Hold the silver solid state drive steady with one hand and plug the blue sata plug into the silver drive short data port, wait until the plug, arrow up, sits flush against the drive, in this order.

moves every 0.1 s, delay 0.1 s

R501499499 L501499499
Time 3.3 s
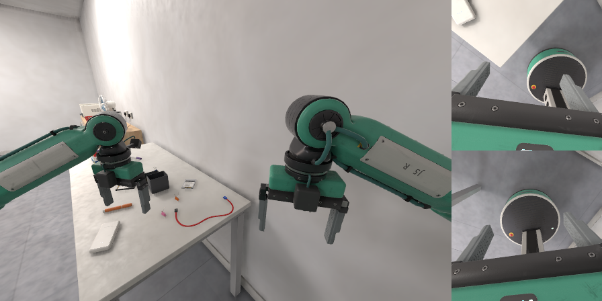C520 R533566313500600500597500475110e616552298 L434576345500600499597500476110e361561304 E514520

E509504
E532514
E565529
E599544
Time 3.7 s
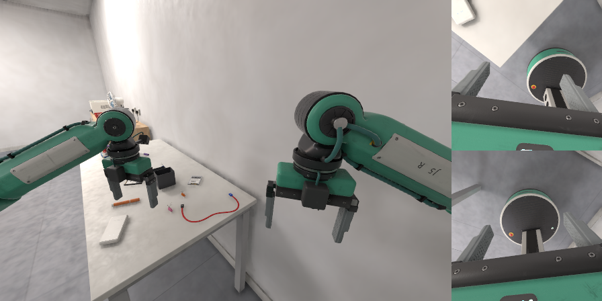C522 R539565310500600500595500469110e620551290 L442576349500600499595499470110e366561313 E518522

E625557
E640563
E640563
E626556
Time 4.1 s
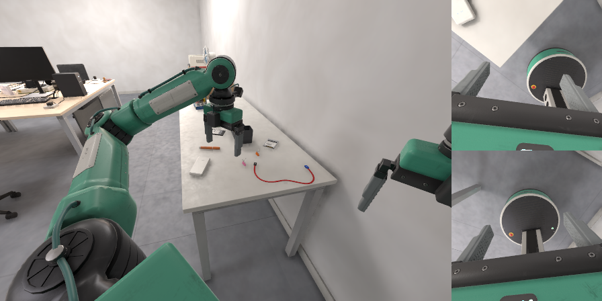C535 R575560282500600500568500426110e636546225 L510570363500600499569499427110e426555369 E547535

E598544
E562528
hold
hold
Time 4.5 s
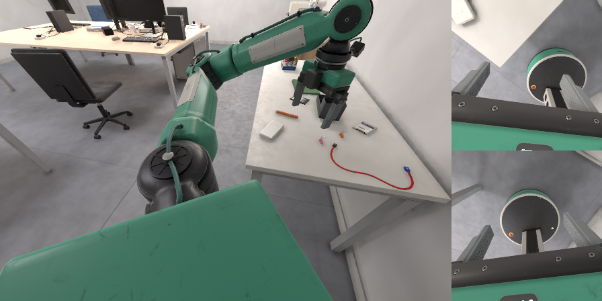C546 R591556250500600500533500406110e624542174 L563566351500600499534499406110e488552389 E570545

hold
hold
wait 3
B500502500
B499507500
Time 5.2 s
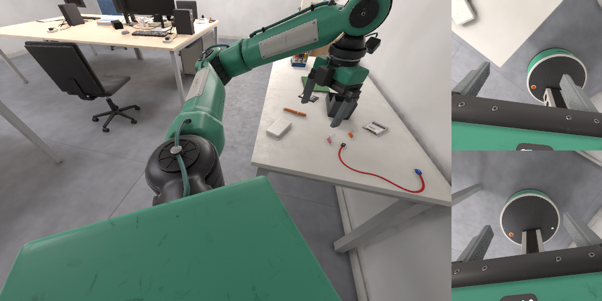C546 R591556248500600500531500405110e623541171 L566566349499600499532499405110e492551389 E572546

B498514500
B498520500
B498526500
B497531500
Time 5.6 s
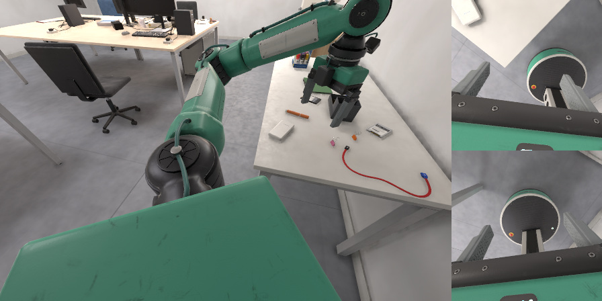C546 R591556248500600500531500405110e624541170 L566566349499600499532500405110e492551388 E572546

B496536500
B495541500
B495547500
B494552500
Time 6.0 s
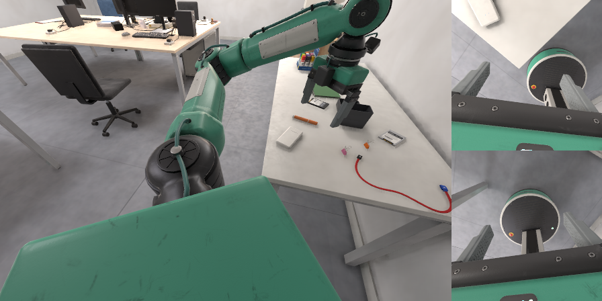C546 R591556248500600500531500405110e624541169 L566566349499600499532500405110e492551388 E572546

B494556500
B494559500
B493563500
B493566500
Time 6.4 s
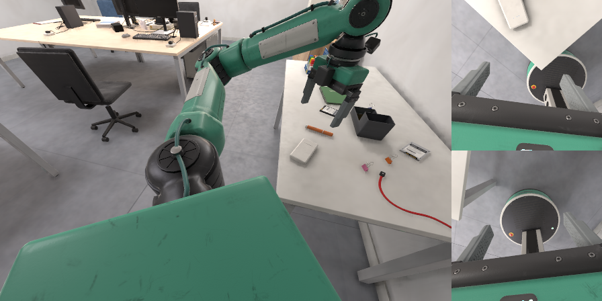C546 R591556248500600500531500405110e624541168 L566566349499600499532499405110e493551387 E572546

B492569500
B492572500
B492574500
B492576500
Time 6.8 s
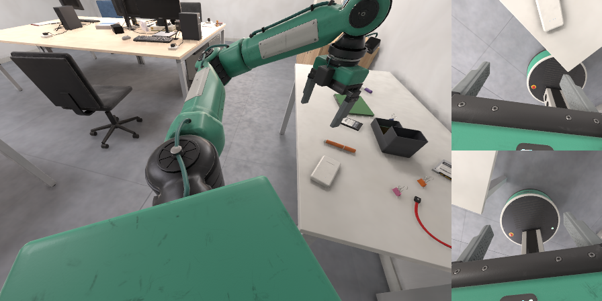C546 R591556248500600500531500405110e625541167 L566566349499600499532499405110e493551386 E572546

B492576500
B492576499
B492577500
B492576500
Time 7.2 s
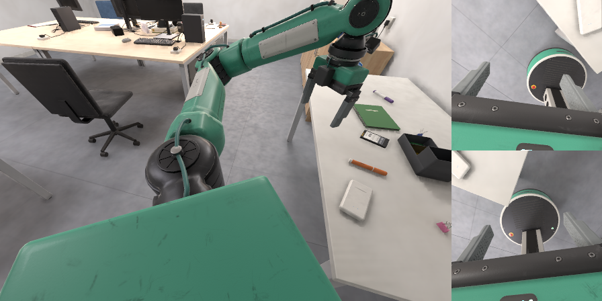C546 R591556248500600500531500405110e625541167 L566566349499600499532499405110e493551386 E572546

B492575500
B492574500
B492572500
B492570500
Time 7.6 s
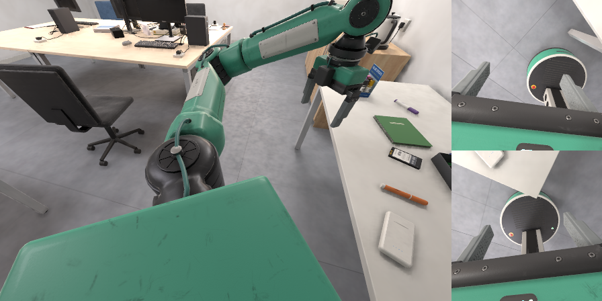C546 R591556248500600500531500405110e625541167 L566566349499600499532499405110e493551386 E572546

B493567500
B493563500
B493560500
B494557500
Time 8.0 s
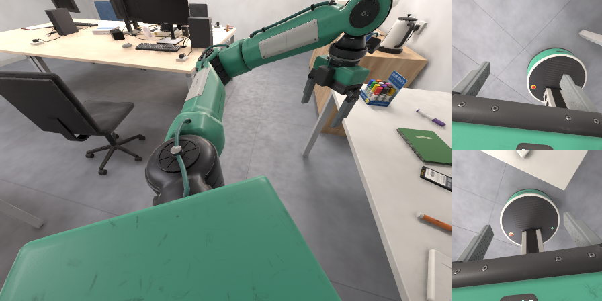C546 R591556248500600500531500405110e624541167 L566566349499600499532499405110e493551386 E572546

B495552500
B495547500
B495542500
B496537500
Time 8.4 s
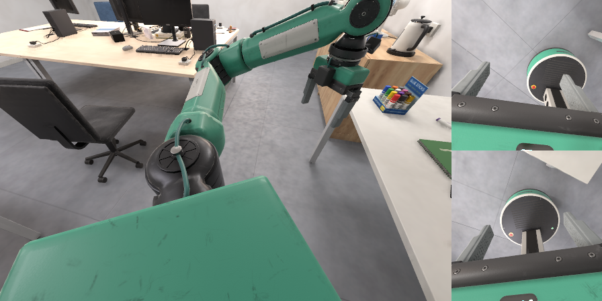C546 R591556248500600500531500405110e624541168 L566566349499600499532499405110e493551387 E572546

B497531500
B497526500
B498520500
B498514499
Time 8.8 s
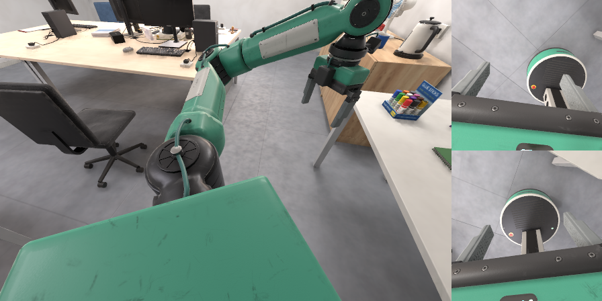C546 R591556248500600500531500405110e624541169 L566566349499600499532499405110e492551388 E572546

B499508500
B501504499
B505503497
B510506492
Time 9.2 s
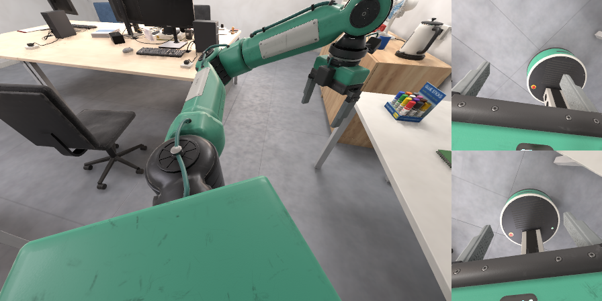C546 R591556248500600500531500405110e623542170 L566566349500600499532499405110e492551389 E572546

B517511487
B524515482
B530519478
B535522474
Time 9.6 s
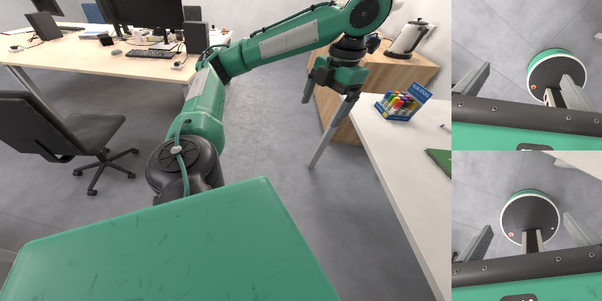C546 R592556249500600500531500405110e623542171 L566566349500600499532499405110e490551388 E572546

B541525469
B546528465
B550531462
B554533460
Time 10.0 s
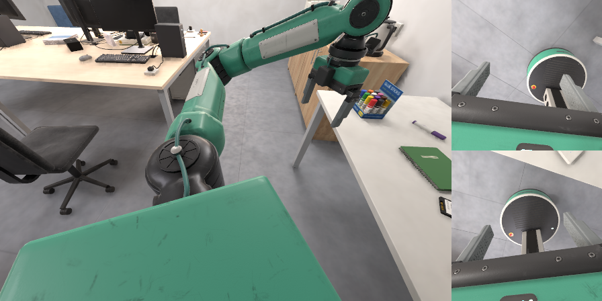C546 R591556249500600500531500405110e622542170 L566566349500600499532499405110e488551387 E572546

B558534457
B560536455
R500500498 B562538453
B564538452
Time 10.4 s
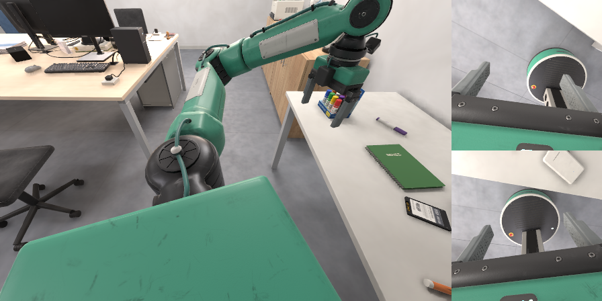C546 R591556248500600500531500405110e622542170 L566566349499600499532499405110e487551386 E572546

B565538452
B564538453
B564538453
B562537454
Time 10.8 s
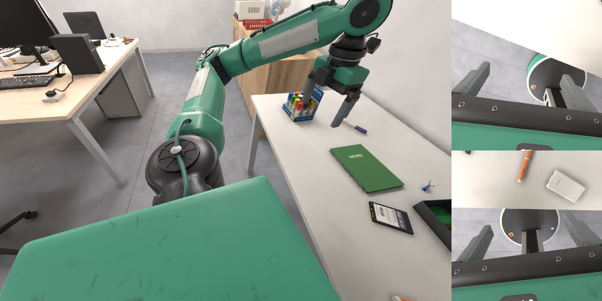C546 R591556248500600500531500405110e621542170 L566566349499600499532499405110e486551386 E572546

B560536455
B557535457
B553532460
B550530463
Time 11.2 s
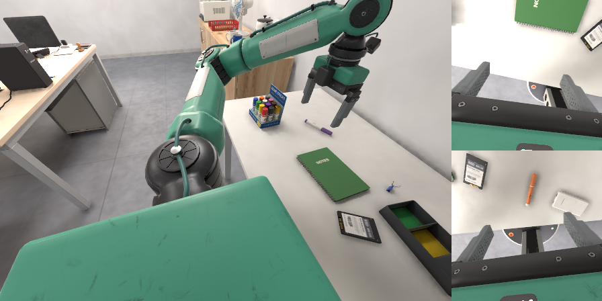C546 R591556248500600500531500405110e622541170 L566566349499600499532499405110e487551386 E572546

B545528466
B540525470
B534521474
L498498498 B528518478
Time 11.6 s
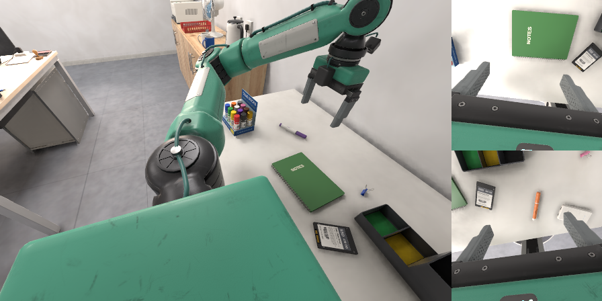C546 R591556248500600500531500405110e622541170 L566566349499600499532499405110e488551387 E572546

B522514483
B516510488
B510506493
hold
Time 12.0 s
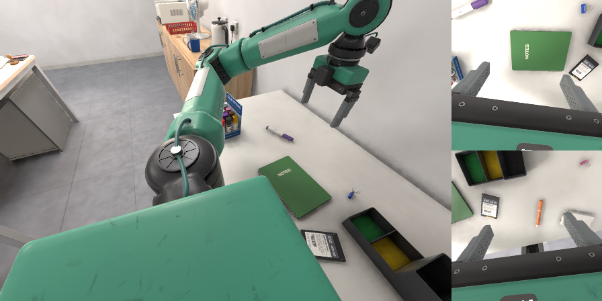C546 R591556248500600500531500405110e622541170 L565566349499600499532499405110e490551389 E572546

hold
hold
hold
hold
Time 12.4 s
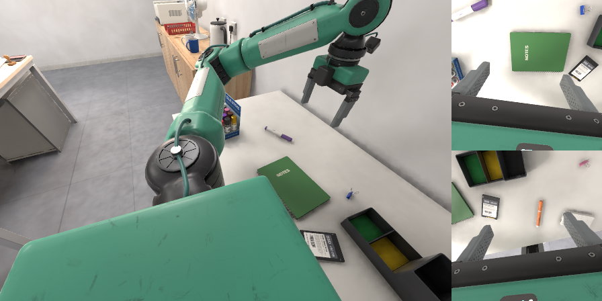C546 R591556248500600500531500405110e623541171 L566566349500600499532499405110e492551390 E572546

E496499
E482498
E457495
E425491
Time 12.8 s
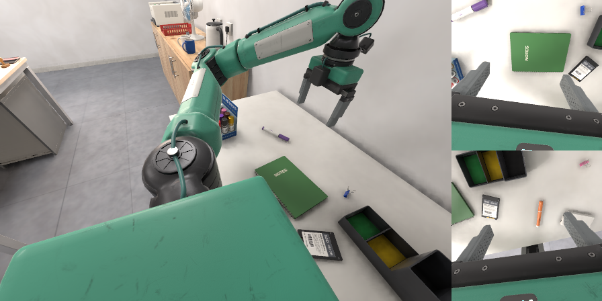C546 R590556251500600500534500406110e625542175 L561566351499600499535499406110e486551389 E570546

E394487
E368484
E348482
E337480
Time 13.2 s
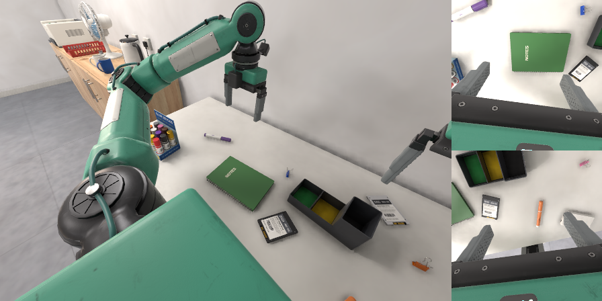C543 R572557287500600500571500430110e636543233 L504567365500600499572499430110e419553367 E544543

E335480
E342481
E358483
E382486
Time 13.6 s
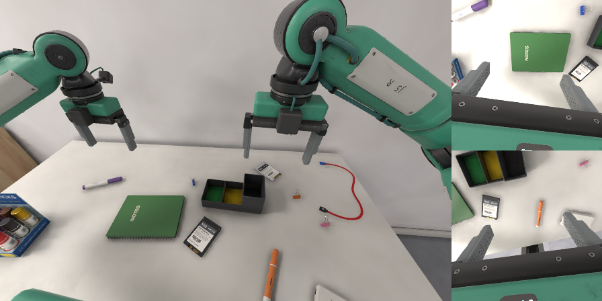C538 R519559318500600500600500491110e603544317 L417569335501600499600499492110e350554283 E505538

E412489
E446493
hold
hold
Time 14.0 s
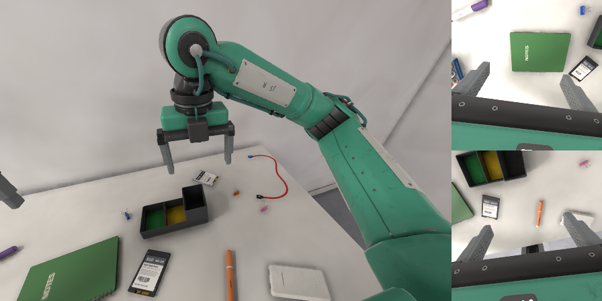C536 R486560319500600500596500527110e565545347 L384570297501600499596499528110e341555225 E484535

hold
hold
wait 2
R505501506500509500500e514489497 L508500506500504500500e500495509
R509503514500519500494e529475493 L515501514500509501500e501491517
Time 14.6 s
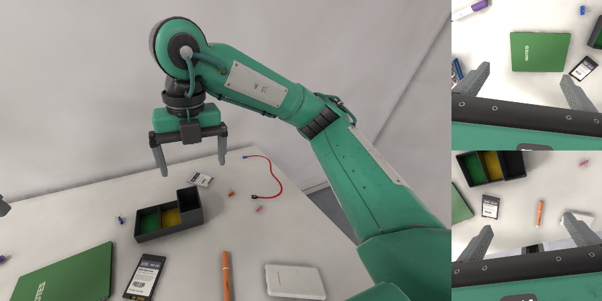C535 R484560318500600500596500529110e562546349 L383570295501600499595499530110e341555221 E483535

R514504523500529501500e541463488 L523502523501515501500e505486524
R516506528500535501494e542461483 L527502528502518501500e505486531
R517506531500539501500e535474486 L528503530502519500500e508485533
R517507532500540500496e527491491 L528504531501520500500e509487536
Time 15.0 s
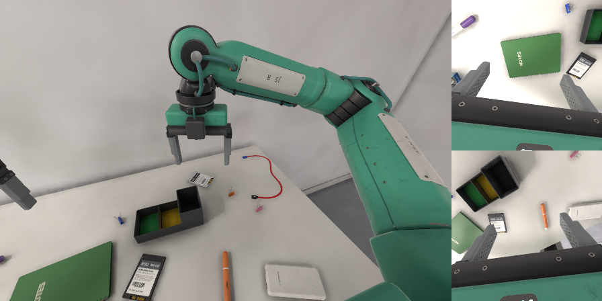C535 R488562327500600500600500492099e576532344 L390571303500600501599500512110e342550230 E483535

R517507532500540500500 L528504532501520500500e511491537
R517507531501540500496 L529503532502520500497
R517507530501539500500 L529503530502519500500
R517508531500539500496 L529504530502519499500
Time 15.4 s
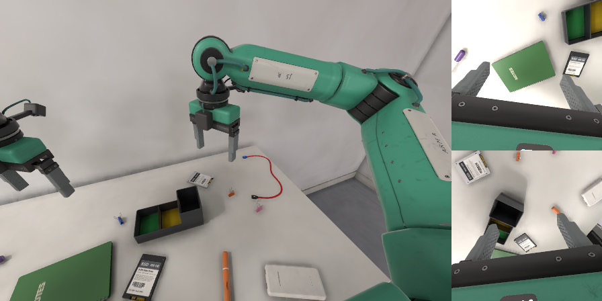C535 R495566340500600500578500438091e586530340 L402574317500600502598500483108e347546245 E483535

R517508531500539500500 L529505531501520499500
R517509531501540500496e513502496 L529505531501520500500
R516509531501540500500e511500496 L529505530502520500500
R516508530501539500496 L529506530502520499500
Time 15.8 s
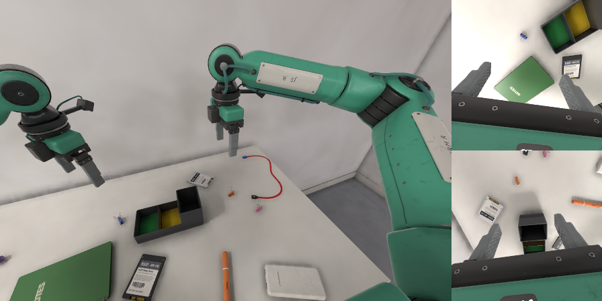C535 R502569354500600499532500405083e592531339 L414576330502600503590500455107e353547260 E483535

R516509530500539500500 L528507530502520499500e521502532
R516510531500540500496 L528507530501520499497e522500530
R515510531501540500500 L528507530501520499500
R515511531501539500496 L528507530502520499497
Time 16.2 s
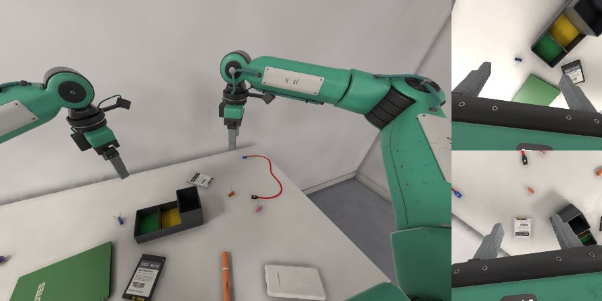C535 R508574367500600499475499403075e596532338 L426579343504600504573500431106e362547274 E483535

R515511530501539500500 L528509530502520499500
R515512530500540500496e500502501 L528510529501520499500
R514513530500540500500 L528511529501520499500
R514514530501539500496 L527512529501520499500
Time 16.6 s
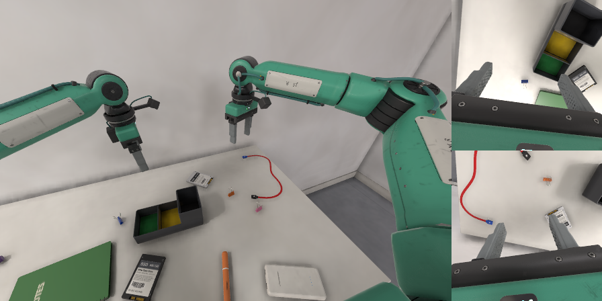C536 R514579380500600500426499433067e597533338 L437583355507600503550499413103e373549286 E483535

R514515530501539499500 L527513529501520499500
R513515530501540500497 L526514528501520499500
R512516530500540500500 L526516527501520499500
R513518529500539500496 L525518526501520498497e532508520
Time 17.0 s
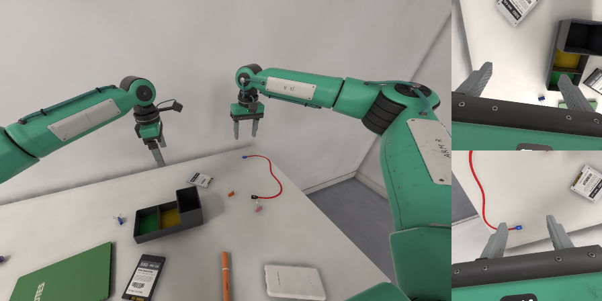C536 R520585393500600500401500485060e596536339 L449589368509600501522499402103e385552296 E483535

R512520529500539499500 L524521526501520498500
R511522529501540499497 L522524524501520499500
R510526529501540500500 L520528521501519499500
R510528529501539500500 L517530519501518499500
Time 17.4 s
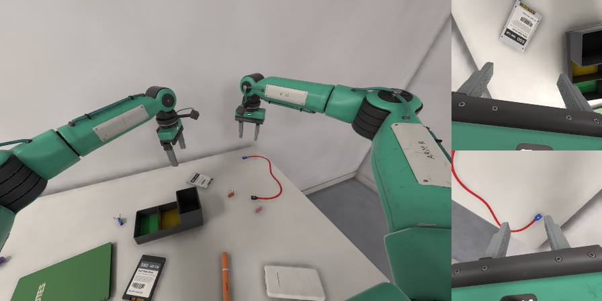C536 R525595406500600499409500541053e592540341 L459599379511599498493499400100e399557304 E483535

R507534528501539500500 L513535514501516499500
R504540526500538499500 L508537509501513500500
R501543521500532499500e476521508 L503535504501510500500
R498541514501524500497 L501530501500507500500e508513502
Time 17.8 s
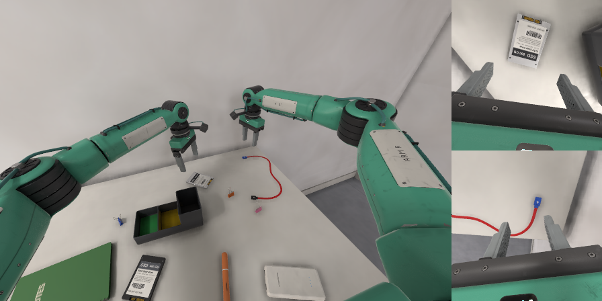C536 R528609419500600499445500584053e586547344 L465613385511599496469500405100e409564308 E483535

R497532508501516500500 L500522498500505500500
R498523505501510500500 L499514498501503500500
R498511502501505500500 L499507498
L499503499500500500500
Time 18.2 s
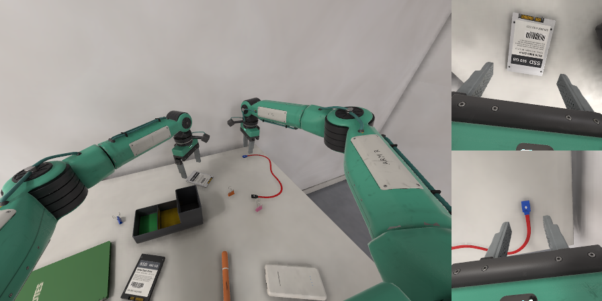C536 R528622424499600500470500595050e580552346 L466622385511599495461500408100e410567308 E483535

hold
hold
hold
hold
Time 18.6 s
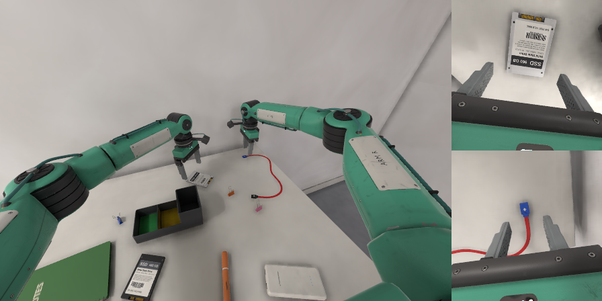C536 R528624424500600500471500596050e580553347 L466623386511599495461500408100e410568308 E483535

R499498498 L498498498
R499497498 L498498497
hold
R499498498
hold
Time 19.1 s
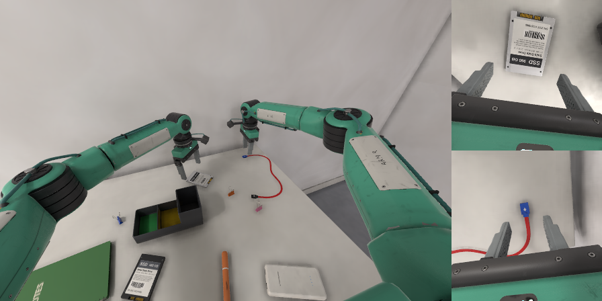C536 R528623424500600500471500596050e580553347 L465623385511599495461500408100e410568308 E483535

hold
R500499499500500500497 L500499499500500500497
R500501499 L500501499
R501502498500501500497 L501503499500500500497
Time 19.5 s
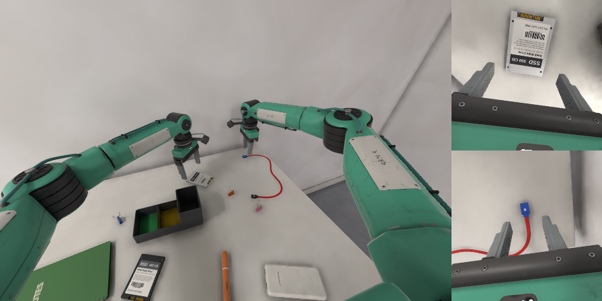C536 R528623424499600500471500596047e580553347 L465623385511599495461500408097e410568308 E483535

R501503498 L501505499
R501503499500501499497 L500504499
R500503499 L500504499501499499500
R500502498 L500504499501499499497
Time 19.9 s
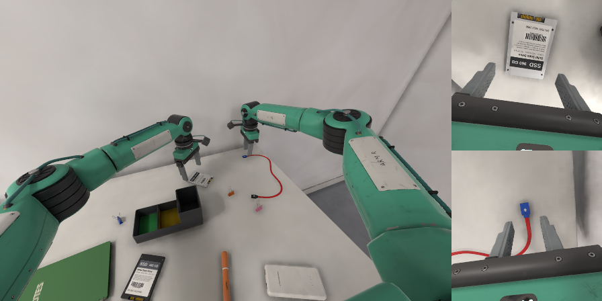C536 R528625424500600500472500596041e580554347 L466625385511599495461500408094e410569308 E483535

R500502498 L500504499
R500503498500500500495 L500504499
R500504499 L500505499
R500503499500501500500 L500505499
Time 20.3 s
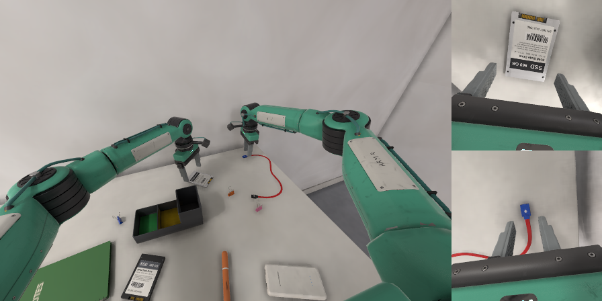C536 R528627423500600500472500596036e580554347 L466627386511599496462501407091e410570308 E483535

R500503498 L500504499
R499503498501500500497 L500504498500500500497
R499503498 L500504498
R499502498500500500500 L500504499
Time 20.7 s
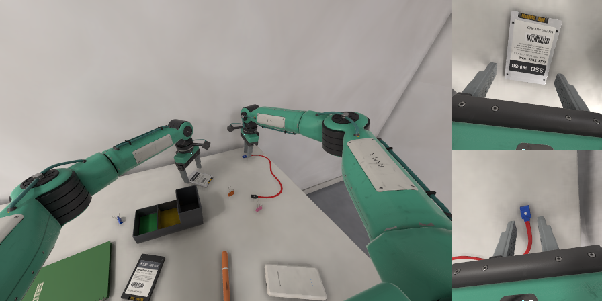C536 R528629423500600500472500596033e580555347 L466630385511599496462500407091e410571308 E483535

R499502499 L499504499
R498502499 L499504499
R497503498 L499504499
R497502498 L500504499
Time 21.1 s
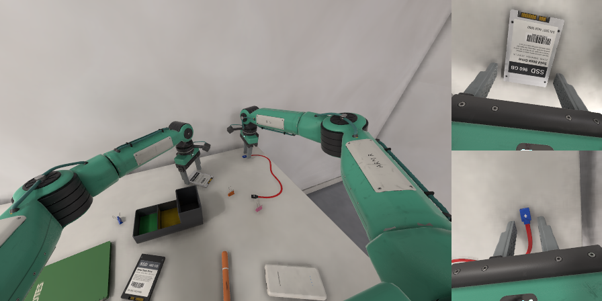C536 R528630423500600500473500596033e580556347 L466632386511599496462500407088e411573308 E483535

R497503498
R497503499
R497503498
R497503498
